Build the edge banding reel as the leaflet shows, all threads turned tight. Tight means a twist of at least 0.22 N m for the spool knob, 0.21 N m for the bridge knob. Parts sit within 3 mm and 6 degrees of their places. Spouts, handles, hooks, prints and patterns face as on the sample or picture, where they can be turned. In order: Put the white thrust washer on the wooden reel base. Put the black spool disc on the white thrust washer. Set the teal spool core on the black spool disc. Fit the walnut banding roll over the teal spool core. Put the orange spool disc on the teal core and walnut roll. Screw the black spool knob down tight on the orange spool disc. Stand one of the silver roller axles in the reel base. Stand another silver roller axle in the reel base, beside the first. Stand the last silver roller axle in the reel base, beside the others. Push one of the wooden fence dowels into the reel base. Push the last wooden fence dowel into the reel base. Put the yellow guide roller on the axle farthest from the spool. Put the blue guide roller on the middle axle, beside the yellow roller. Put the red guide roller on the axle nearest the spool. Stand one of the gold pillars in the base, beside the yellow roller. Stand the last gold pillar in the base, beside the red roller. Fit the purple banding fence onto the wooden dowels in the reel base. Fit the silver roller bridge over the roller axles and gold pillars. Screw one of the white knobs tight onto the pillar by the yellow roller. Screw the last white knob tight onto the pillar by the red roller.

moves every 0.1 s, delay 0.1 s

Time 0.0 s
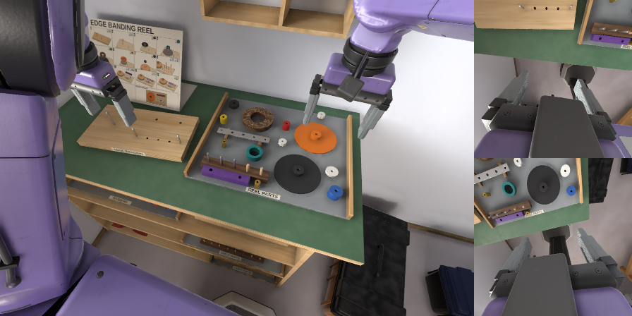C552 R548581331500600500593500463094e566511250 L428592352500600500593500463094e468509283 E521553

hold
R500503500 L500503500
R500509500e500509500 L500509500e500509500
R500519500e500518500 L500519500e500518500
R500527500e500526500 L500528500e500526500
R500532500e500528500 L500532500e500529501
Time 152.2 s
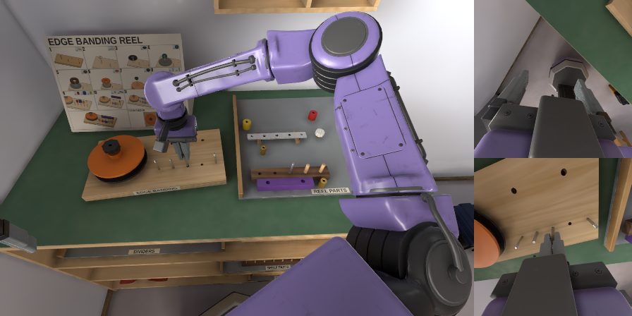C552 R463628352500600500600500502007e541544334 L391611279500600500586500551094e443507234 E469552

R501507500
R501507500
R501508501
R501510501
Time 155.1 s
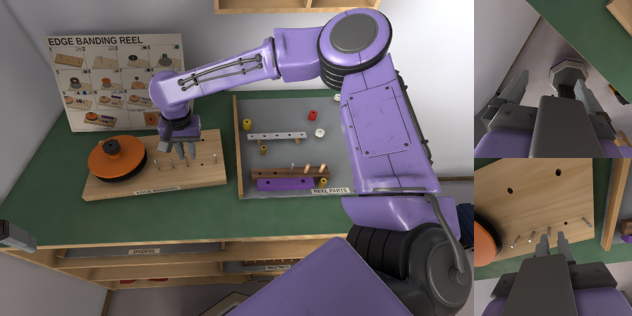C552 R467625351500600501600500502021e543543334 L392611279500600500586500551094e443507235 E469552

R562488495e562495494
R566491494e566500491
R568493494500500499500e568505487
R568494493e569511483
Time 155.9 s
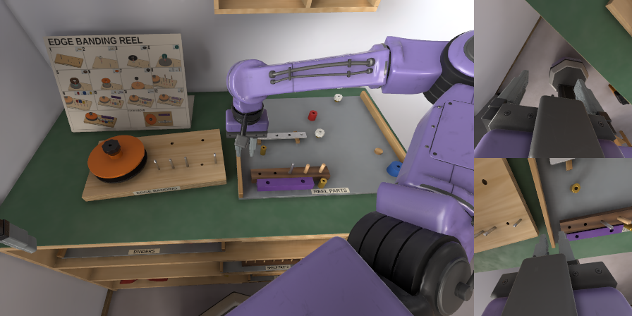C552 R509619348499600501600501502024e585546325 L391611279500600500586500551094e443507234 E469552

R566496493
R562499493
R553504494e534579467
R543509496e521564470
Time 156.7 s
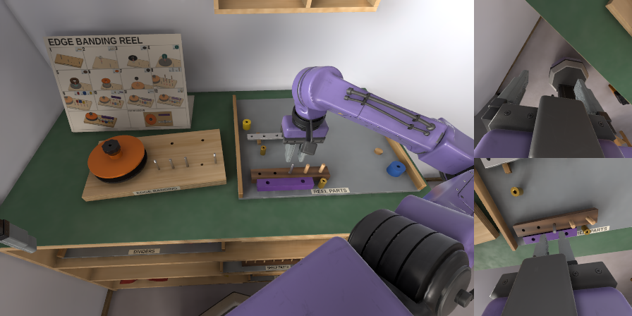C552 R539621344500600500600500502024e611584306 L391611279500600500586500551094e443507235 E469552

hold
hold
hold
hold
hold
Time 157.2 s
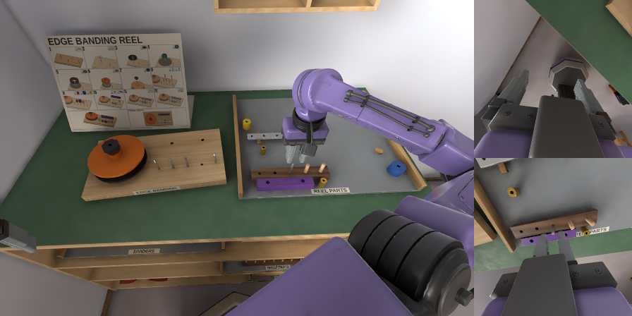C552 R540622344500600500600500502024e612584305 L391611279500600500586500551094e443507234 E469552

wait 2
R500507500
R500514499
R500520499
R500520499
R500518500
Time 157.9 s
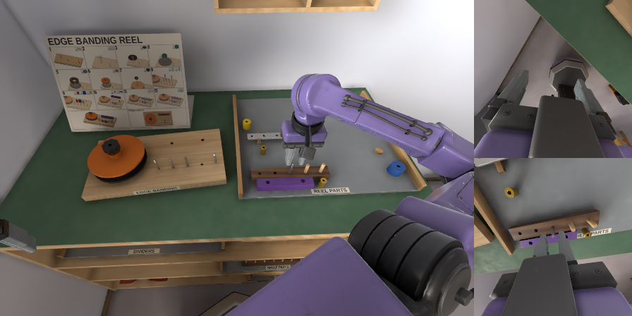C552 R540626344500600500600500502024e612585304 L391611279500600500586500551094e443507234 E469552

R500515500
hold
R500505500
hold
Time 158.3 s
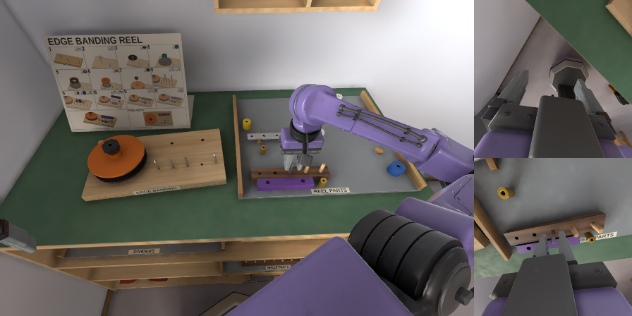C552 R540631344500600500600500502024e612587303 L391611279500600500586500551094e443507234 E469552

R500500500500500500476
hold
hold
hold
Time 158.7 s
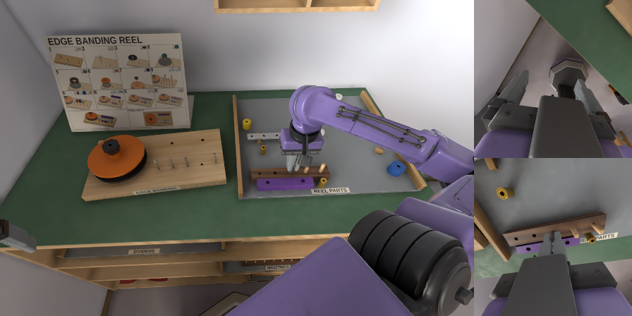C552 R540631344500600500600500502007e612587303 L391611279500600500586500551094e443507234 E469552

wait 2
R500490500
R499480499
R497471498
R492469495
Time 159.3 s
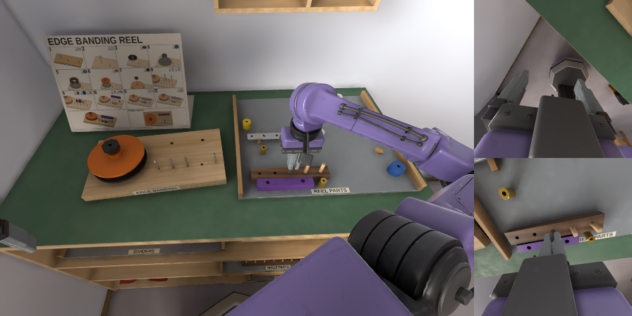C552 R540629344500600500600500502007e612586304 L391611279500600500586500551094e443507234 E469552

R479473489
R464480483
R450489479
R442496478
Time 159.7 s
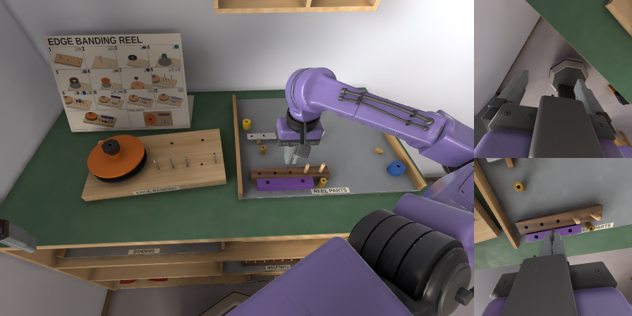C552 R534620342501600500600499502007e610578309 L391611279500600500586500551094e443507234 E469552

R437500483
R434501490
R432502499
R431502506
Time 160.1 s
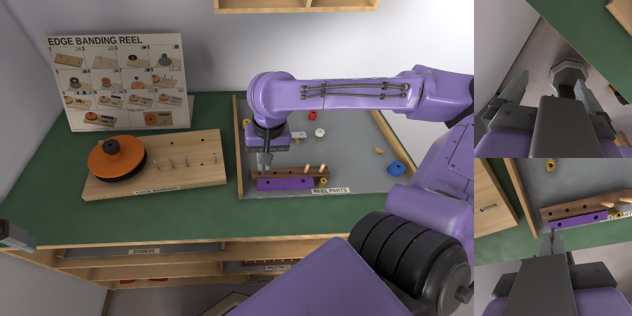C552 R515619336502600500600498502007e596554321 L391611279500600500586500551094e443507234 E469552

R432502514
R434502521e433483520
R439502529e438494517
R444504534e444502515
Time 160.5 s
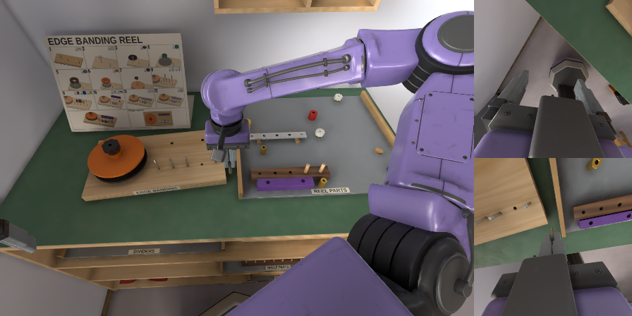C552 R493619340502600500600498502007e573542330 L391611279500600500586500551094e443507234 E469552

R454508534
R464513529
R477516519
R488516511
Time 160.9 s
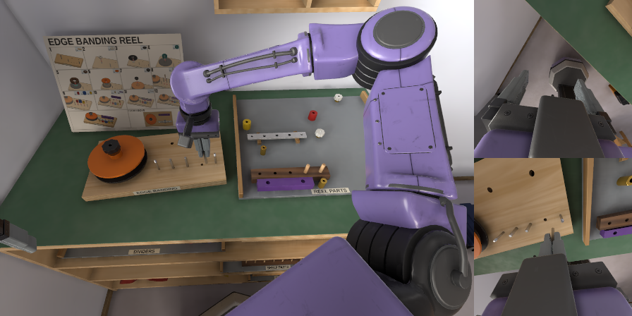C552 R477622350501600499600499502007e556543334 L392611279500600500586500551094e443507234 E469552

R496511505
hold
R500502501
hold
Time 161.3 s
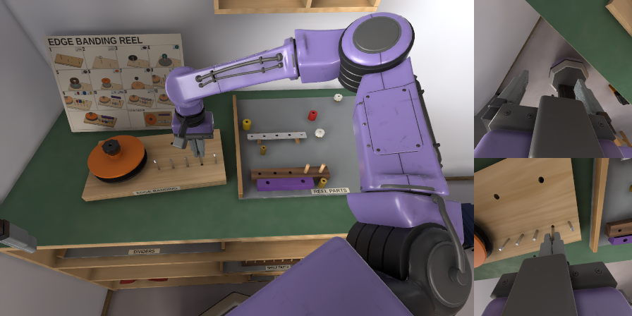C552 R474626353500600500600500502007e552545335 L391611279500600500586500551094e443507234 E469552

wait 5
R500500500
R500501501
R500503501
R500505500
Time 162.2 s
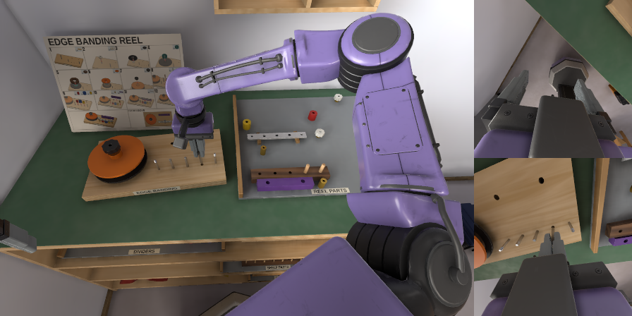C552 R474626353500600500600500502007e552545335 L391611279500600500586500551094e443507234 E469552

R500506500
R500507500
R501507500
R501507500
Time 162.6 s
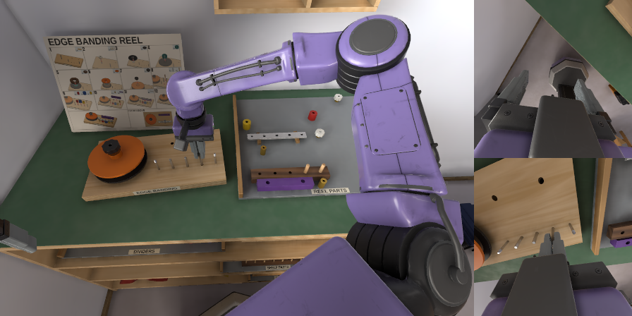C552 R474628353500600500600500502007e551546335 L391611279500600500586500551094e443507234 E469552

R501507500e501506502
R501508501
R501509501
R501510501
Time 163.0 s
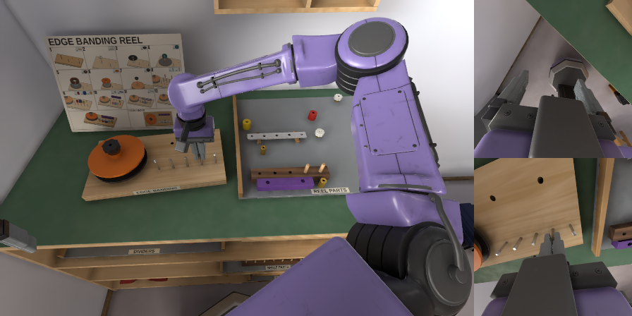C552 R474629353500600500600500502007e551547336 L391611279500600500586500551094e443507235 E469552

R501512501
R501513501
R501514501
R501514501
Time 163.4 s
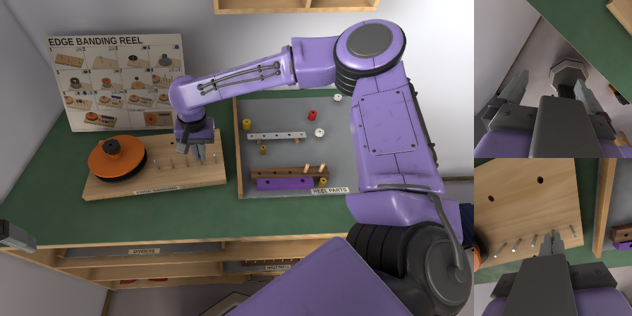C552 R474631354500600500600500502007e551548337 L391611279500600500586500551094e443507235 E469552

R501514501
R501514501
R501513501
hold
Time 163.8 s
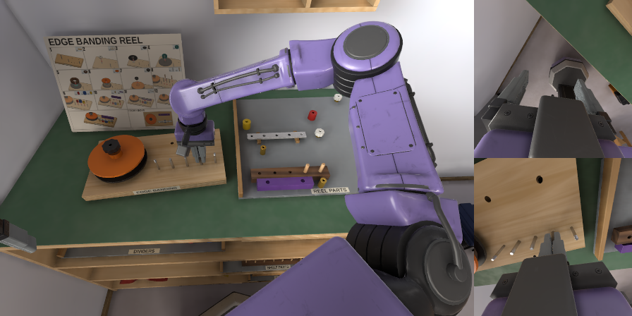C552 R474633354500600500600500502007e551548337 L391611279500600500586500551094e443507235 E469552

R500500501500500500500
R500500501
hold
hold
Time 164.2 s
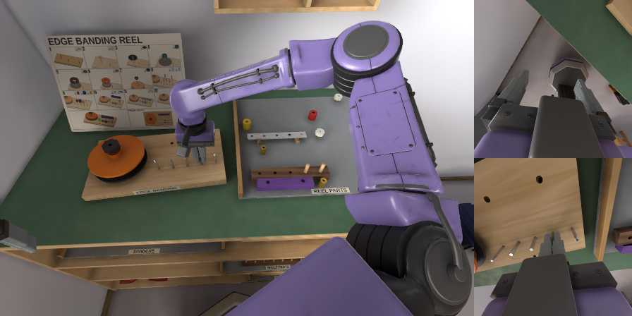C552 R474633353500600500600500502007e551548336 L391611279500600500586500551094e443507234 E469552

hold
hold
R501500501500500500514
hold
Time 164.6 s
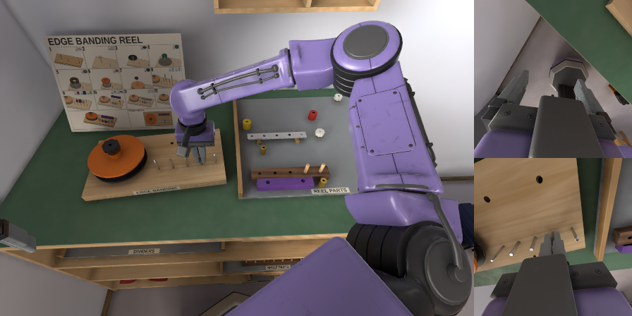C552 R474633353500600500600500503011e551548337 L391611279500600500586500551094e443507234 E469552

R501500500
R500500499
hold
hold
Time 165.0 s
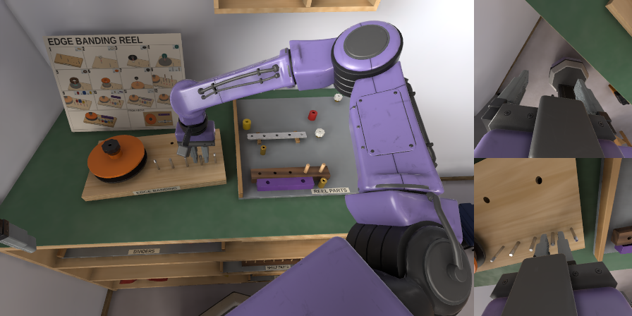C552 R474633353500600500600500503021e551548336 L391611279500600500586500551094e443507234 E469552

hold
R500490500
R501480500
R506472499
R515470498e519489494
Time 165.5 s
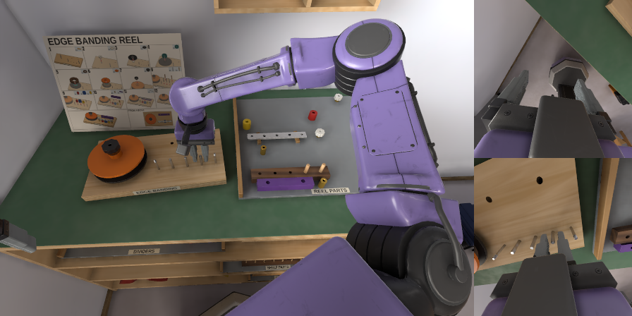C552 R474631353500600500600500503021e551547336 L391611279500600500586500551094e443507234 E469552

R531475496e535492493
R548482495500500500504e551497491
R561489494e562502488
R567493493e567509484
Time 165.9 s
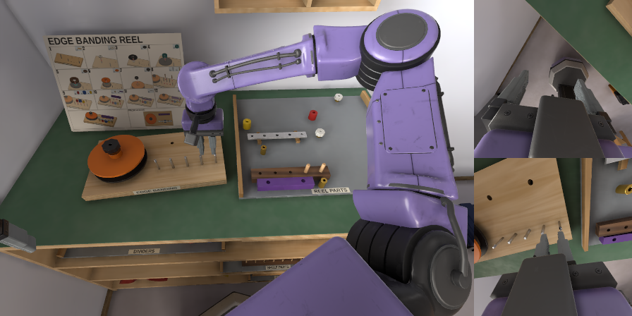C552 R483622352500600500600500502025e561544333 L392611279500600500586500551094e444507234 E469552

R569496492e569517480
R569497492e568526476
R569498492e568534471
R569498492e565546467
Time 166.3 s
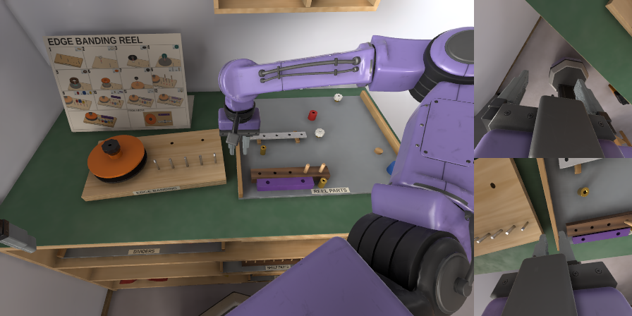C552 R504620350499600501600501502025e584548327 L391611279500600500586500551094e443507234 E469552

R569498491e561559462
R568498491
R567499491
R565502492e528584453
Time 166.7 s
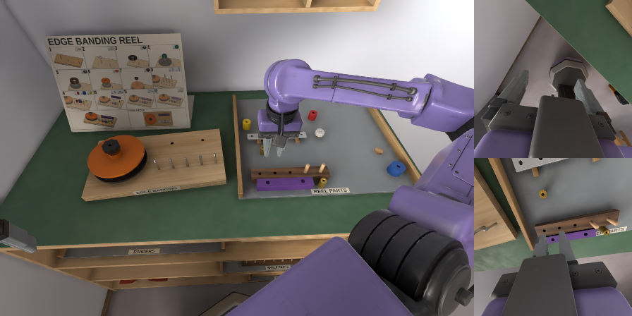C552 R527619347499600501600501502025e605567315 L391611279500600500586500551094e443507234 E469552

R558506494e518567455
R548511495e510548461
R532514497e505529473
R518515498e502514484
